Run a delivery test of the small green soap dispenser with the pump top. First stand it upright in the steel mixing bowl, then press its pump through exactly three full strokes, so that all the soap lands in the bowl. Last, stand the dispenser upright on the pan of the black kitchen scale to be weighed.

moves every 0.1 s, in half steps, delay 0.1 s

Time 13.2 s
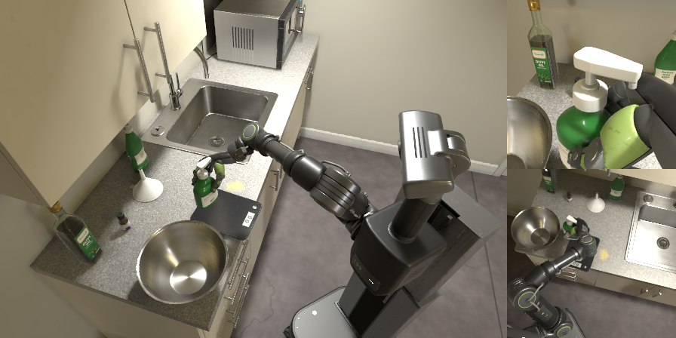C548 R457693401475575439407500537044t516521613i524582613m506580615r489577611l472576599e543650363

R467496385500470500500e509500492
R470496385498472501500e509494504
R471500387498472501500e506490515
R472508389499472503500e498492517
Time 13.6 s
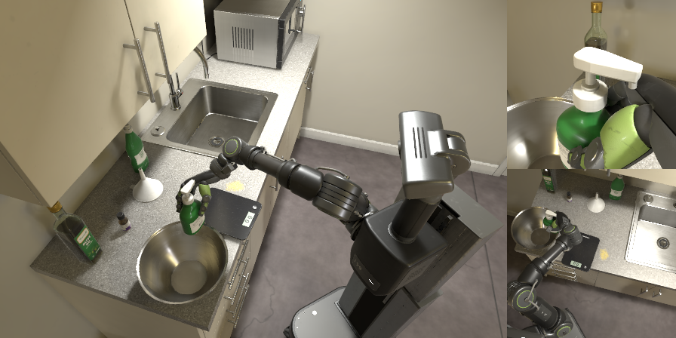C548 R450692377489575435401501517044t516521613i524582613m506580615r489577611l472576599e545650363

R475530401501476502500e488496519
R480562423500482500500e477502516
R489576453500488500500
R496570481
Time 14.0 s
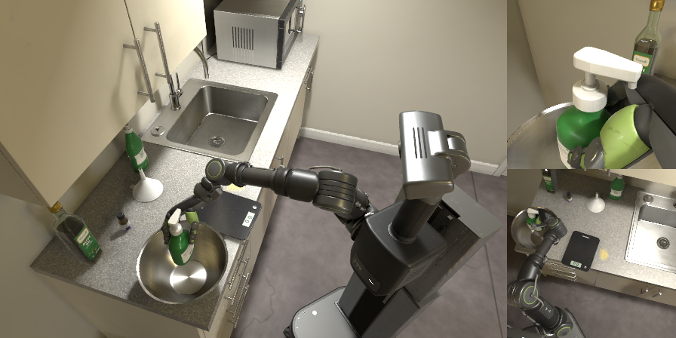C548 R446699360499575434400500502044t516521613i524582613m506580615r489577611l472576599e542650365

R501544497
R505518501
Rt503524493i500492500r500497500
hold
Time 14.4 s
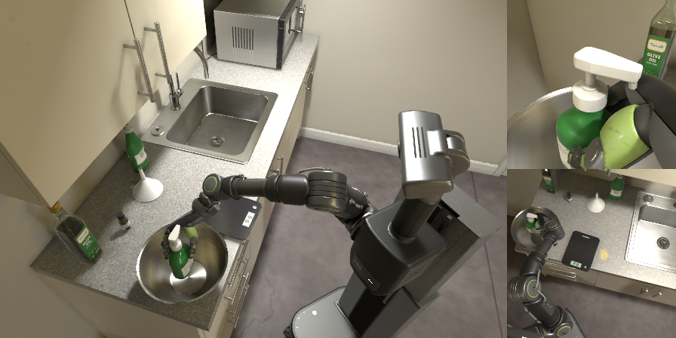C548 R445710357500575434400500500044t516521613i524582613m506580615r489577611l472576599e539651366

hold
hold
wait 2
R505496501
hold
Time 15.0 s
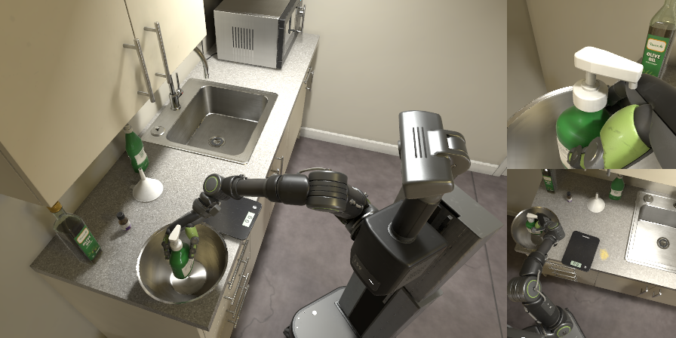C548 R445709358500575434400500500044t516521613i525582613m506580615r489577612l472576599e539651366

hold
hold
R502516499
R501536497
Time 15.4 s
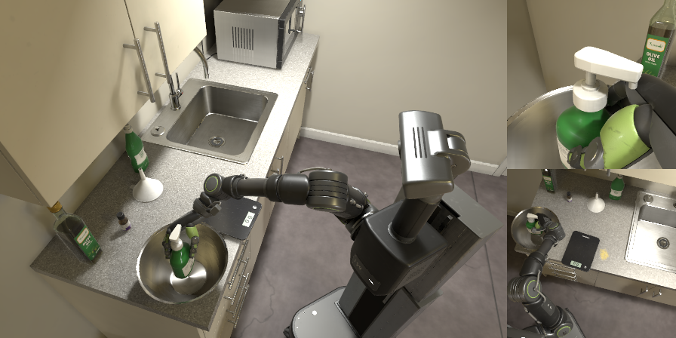C548 R445710358500575434400500500044t516521613i525582613m506580615r489577612l472576599e539651366

R500558496
R500566496e472518500
R501564495e474520499
R502552496e477518500
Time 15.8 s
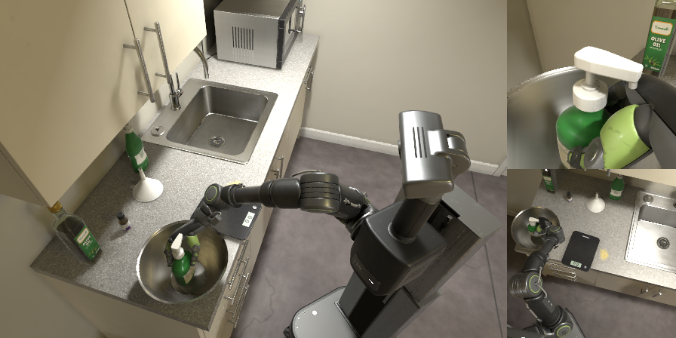C548 R444722357500575434400500500044t516521613i525582613m506580615r489577612l472576599e535653367

R503536498
R503522501
R502510499
hold
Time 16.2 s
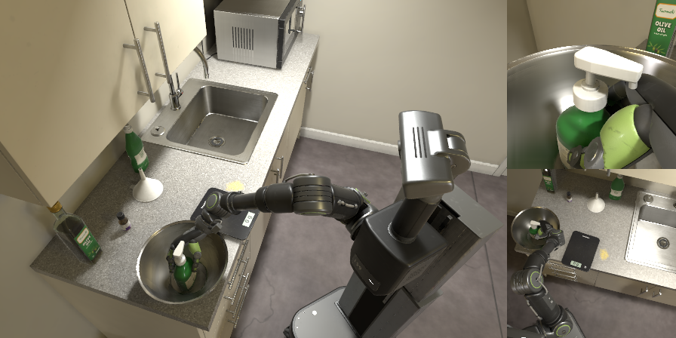C548 R444729357500575434400500500044t517521613i525582613m506580615r489577612l472576599e531656367

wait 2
Rt501512498i500496501m500492499r500499500l500501500
Rt499500500i499500500m500499500r500499500l500501500
Rt500499500i500501500m500501500r500501500
Rt500499500i500502500m500502500r500502500l500502500
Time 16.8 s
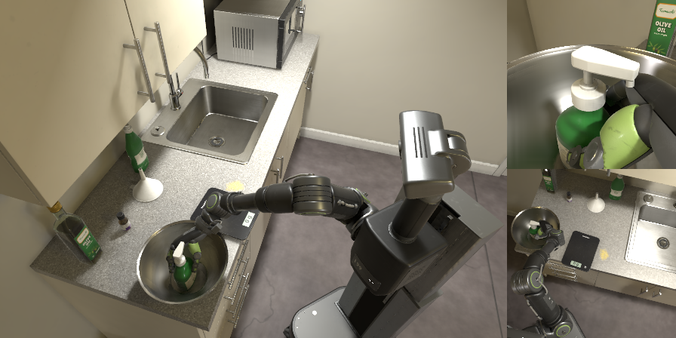C548 R444729357500575434400500500047t517519613i524583613m507580615r489577612l472577599e531656367

Rt500499500i500503500m500503500r500503500l500502500
Rt500498500m500503500r500504500l500503499
R503498501t500490500i500509499m500509500r500512500l500509497
Rt500484500i500513497m500513500r500518500l500513496
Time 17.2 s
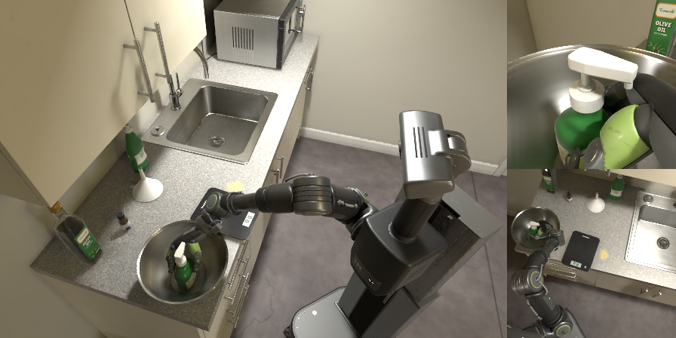C548 R444729357500575434400500500051t517517613i525586613m507583615r489579612l472578598e531656367

Rt500482500i500513497m500515500r500519498l499514495
Rm500512499r500512498
Rr500505498l499507497
hold
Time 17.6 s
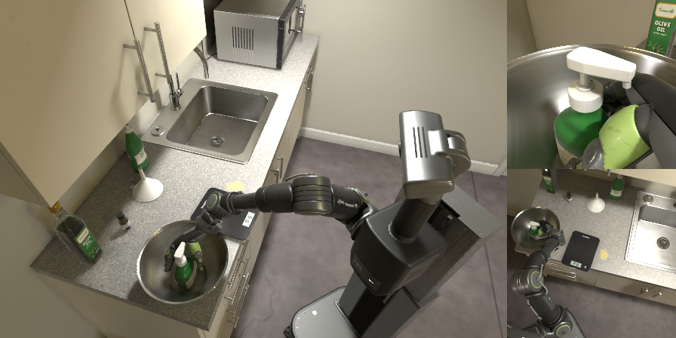C548 R444729357500575434400500500083t516499614i525598610m507599615r489599611l472592594e531656367

Rl499505497
Rt500501500m500501500
hold
Rl500500501
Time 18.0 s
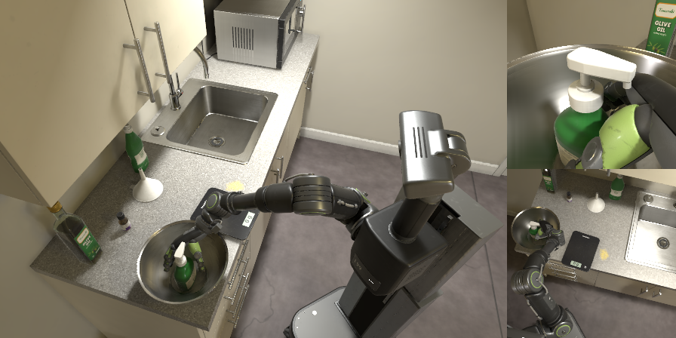C548 R444729357500575434400500500083t516497613i525599610m507602614r489598611l471597591e531656367

hold
Rl500499500
R502494503
R502486511l500502499
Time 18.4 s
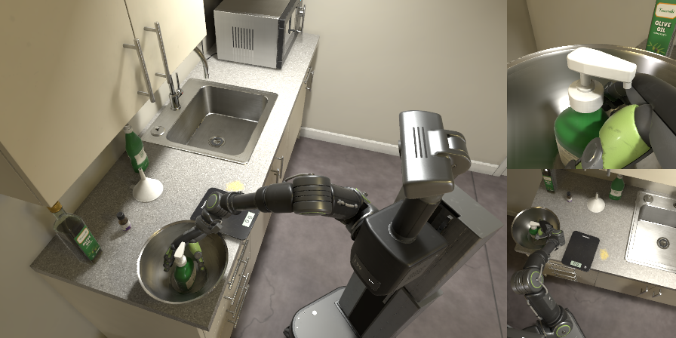C548 R444729357500575434400500500083t517498613i525599610m507602614r489598611l471595592e531656367

R503472521
R504456530
R506440534
R508426530e523480507
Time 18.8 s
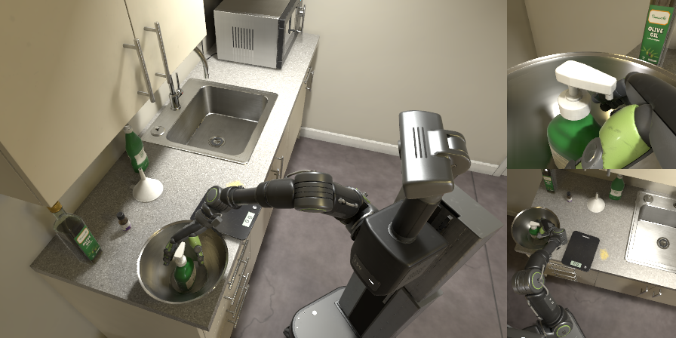C548 R444725361500575434400500500083t517498613i525599610m507602614r489598611l471597591e532654369

R510420524e527482503
R509418520e524482502
R508426518e519484505
R506442515e515488505
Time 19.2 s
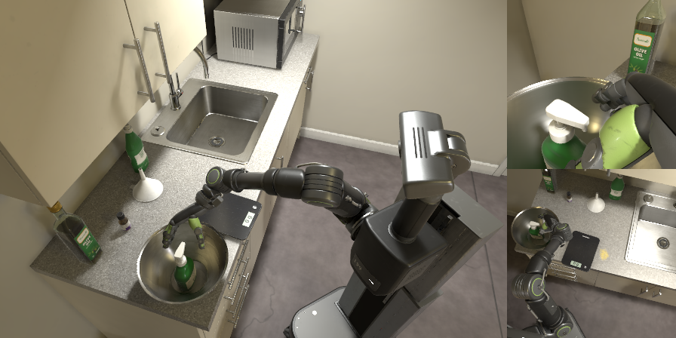C548 R446709366500575434400500500083t517498613i525599610m507602614r489598611l471597591e537650370

R503466510e508496505
hold
R502496499
hold
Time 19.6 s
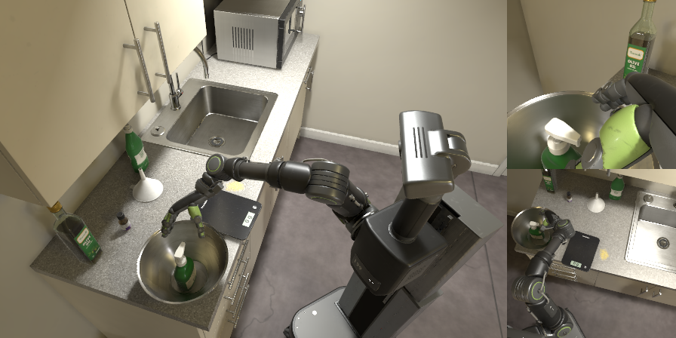C548 R446701369500575434400500500083t517498613i525599610m507602614r489598611l471597591e539649370

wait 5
Rt504502501i501504499
Rt529519500i501512495m500507498r500505498
Rt549544489i502520489m499515495r498512495l498503498
Rt548566472i503524483m499529486r496525486l494506496
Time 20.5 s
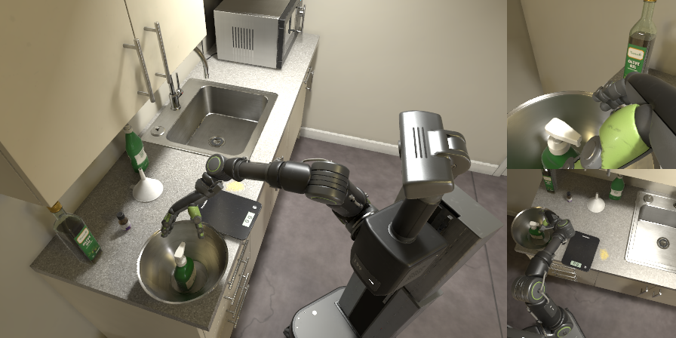C548 R446701369500575434400500500083t533506615i525606607m507606613r489599611l471597591e540649370

Rt518575459i503522481m498527483r494530479l490511491
Rt490560463i502514487m499519486r494525479l490513488
Rt480535478m499509492r497513487l493510491
Rt487512494i499500499m500503498r498505494
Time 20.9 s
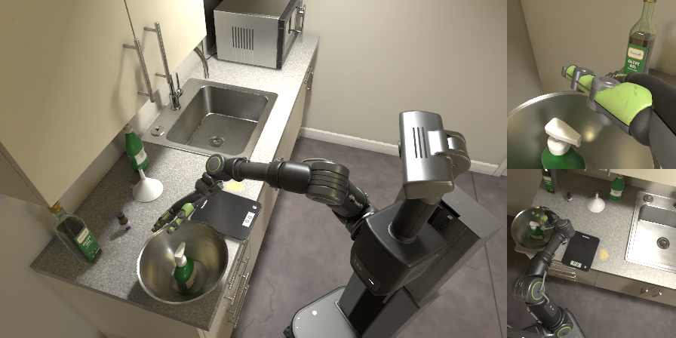C548 R446701369500575434400500500029t565586573i528628592m505635597r482630591l462607584e539649370

Rt494498504i495484513m499483511r500494505l498501498
Rt493485510i493458521m499444515r502460519l501483510
Rt486474511i494436516m501420490r505426504l508451509
Rt476466505i498443506m502433467r506425474l513437487
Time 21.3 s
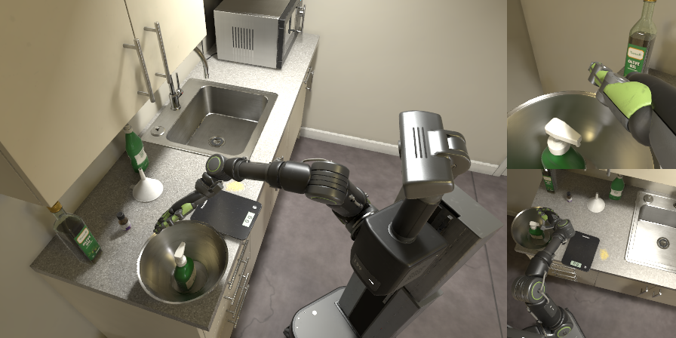C548 R446701369500575434400500500009t555588575i523611605m504617608r482622597l459607583e539649370

Rt474467499i500465498m505466464r504453458l510453470
Rt481478496m502492481r502484469l508479471
Rt490489497i500495499m500498494l504497484
Rt493496496m500499495r500499496
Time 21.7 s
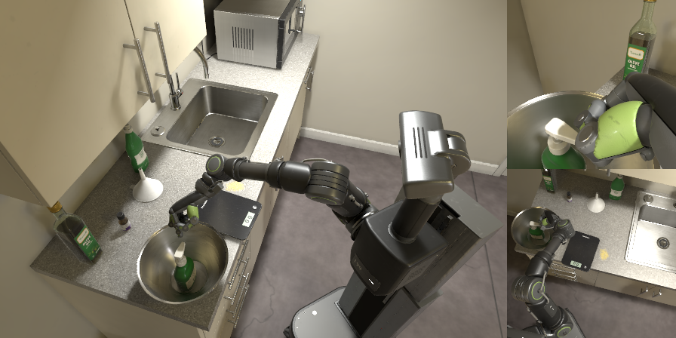C548 R446701369500575434400500500000t530550580i520557611m506551575r488547566l472544563e540649370

R501498495504498502500t496499498l501500497
R502496487510496508500i500499500l500500498
R501492478518492515500t499500498
R502488471526490520500t499500498
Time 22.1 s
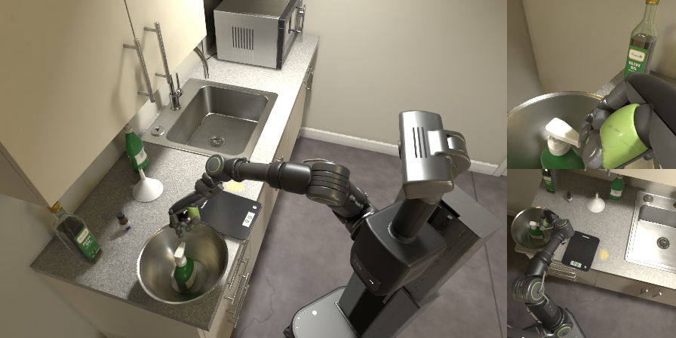C548 R446701368499577436400498499000t524547578i521554610m506550571r488546564l473544559e540649369

R501486467529488522500i500498499
R501486467531488521500t499500499e527492487
R501488469531488521500e529486502
R501490469529486522500e528486504
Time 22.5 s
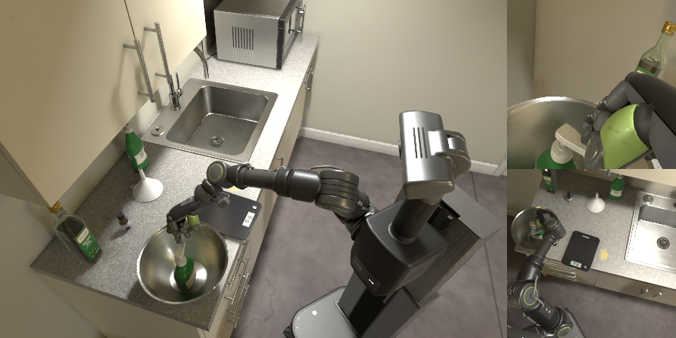C548 R446700362492587452402485490000t523546577i521553610m506550571r488546564l473544558e545649365

R501502474526488520500e521490504
R502520480517494513500e509492507
R503534489509496507500
R501536495
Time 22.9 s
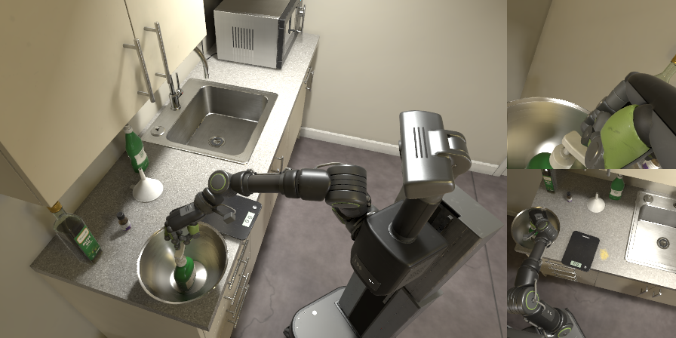C548 R445701358483593467406475478000t523545577i521552610m506550571r488546564l473544558e549646366

R502536499
R502534499
R502536499
R502542499i500502501
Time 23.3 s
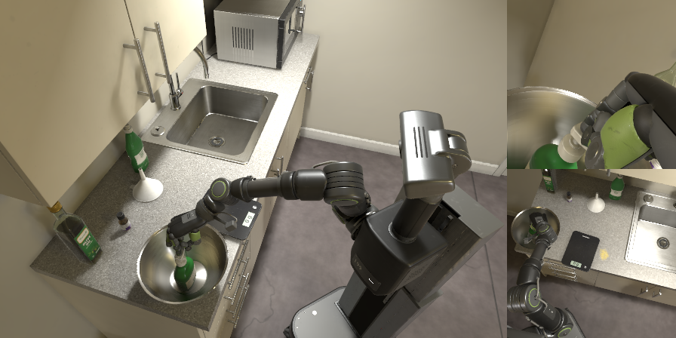C548 R445707357482593467406474478000t523545577i521552610m506550571r488546564l473544558e547646367

R500542500
R500540500502500496500
R496540498
Ri500498499
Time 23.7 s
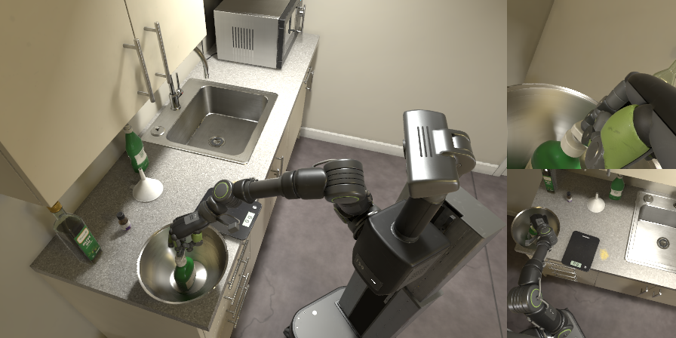C548 R446708358480592467407472478000t523546577i521555611m506550571r488546564l473544558e546646369

hold
Ri500497499
hold
hold
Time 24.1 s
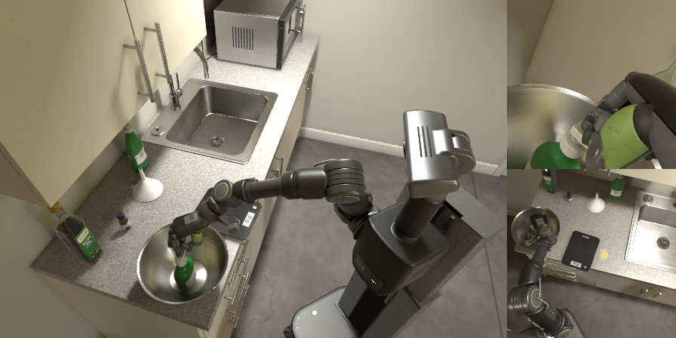C548 R446708358479592467407471478000t523546576i521555610m506550571r488546564l473544558e546646369

hold
Ri500497499
R496534498i500496499
R496520498
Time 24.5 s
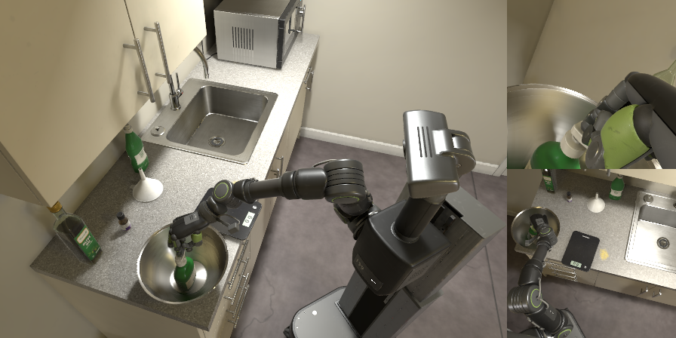C548 R446708358479592467407471478000t523546576i521554610m506550571r488546564l473544558e546646368

R496504498
R497492499
R500482500
R502478499e507502489
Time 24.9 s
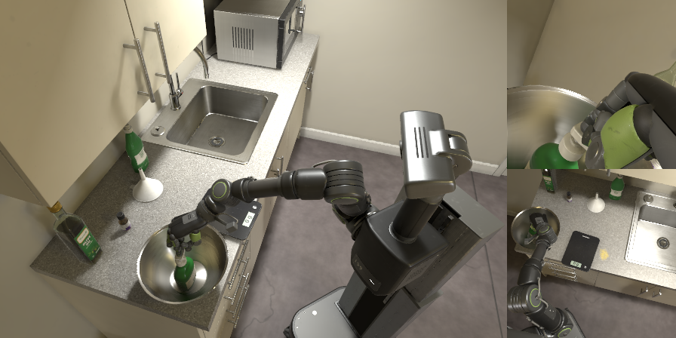C548 R445706357482593467406474478000t523546576i521552610m506550571r488546564l473544558e548646368

R502478499
R502484499
R502496499i500501500
R502514499
